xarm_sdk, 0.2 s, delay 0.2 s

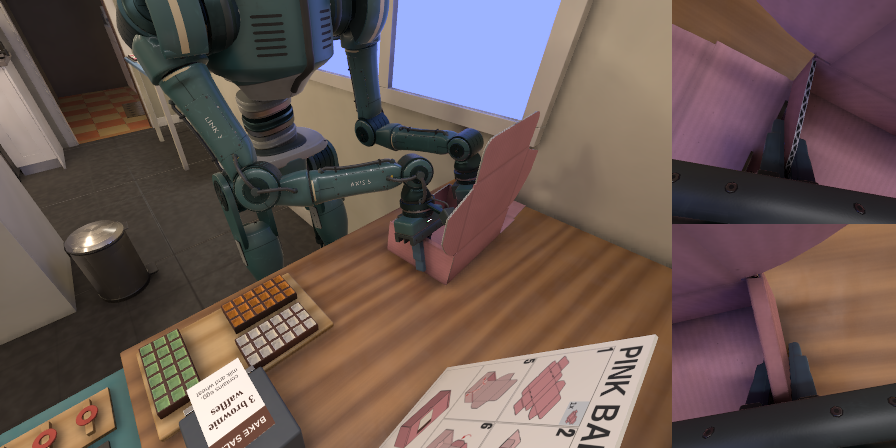R 433 65 22, 31 -4 -95, 4 -100 6, 12. L 433 293 18, 34 10 -93, 27 -96 0, 3. Base. Camera 695 -395 514, -62 51 -60, 65 76 -3
right.set_servo_cartesian([433.1, 65.3, 22.3, 176.6, -17.6, 3.1])
right.set_gripper_position(94)
left.set_servo_cartesian([433.5, 293.0, 18.0, -179.8, -20.8, 15.8])
left.set_gripper_position(21)
base.move(0.0, 0.0, 0.0)

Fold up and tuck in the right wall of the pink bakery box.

right.set_servo_cartesian([431.9, 64.7, 14.1, 179.0, -17.1, 2.3])
right.set_gripper_position(73)
left.set_servo_cartesian([435.0, 293.4, 14.1, -179.5, -20.3, 15.5])
left.set_gripper_position(35)
base.move(-0.1, 0.1, 0.0)
